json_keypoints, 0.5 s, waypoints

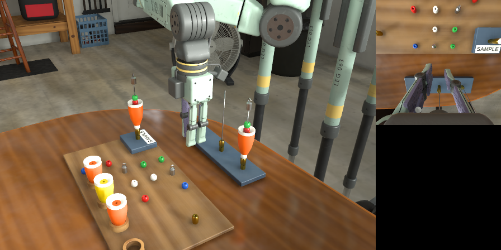R 594 90 854, 0 0 -100, -10 -99 0, 27. Base. Camera 1004 630 1258, -52 -70 -49, -80 59 1
{"arm": {"points": [594.4, 90.0, 973.6, 596.3, 113.1, 853.5, 591.5, 66.0, 853.7]}, "base": [0.0, 0.0, 0.000]}

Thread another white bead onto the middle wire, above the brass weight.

{"arm": {"points": [693.5, 88.5, 941.4, 696.3, 111.6, 821.3, 691.5, 64.4, 821.5]}, "base": [0.1, 0.0, 0.000]}
